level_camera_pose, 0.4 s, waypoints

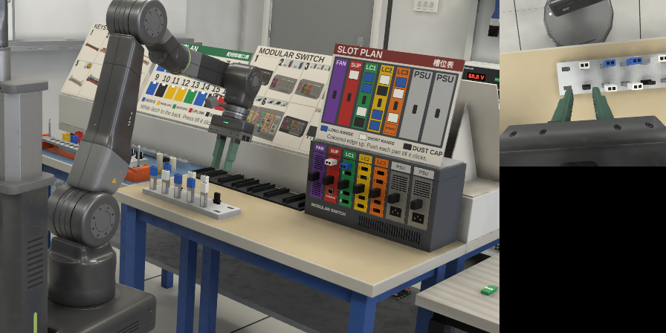R -41 459 1854, -19 95 -23, -74 1 67, 30. Base. Camera 574, 2 24 97, 100 -7 0
R490615714481595477426501567030 B500500500

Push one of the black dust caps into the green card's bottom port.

R488617714477594475426500567030
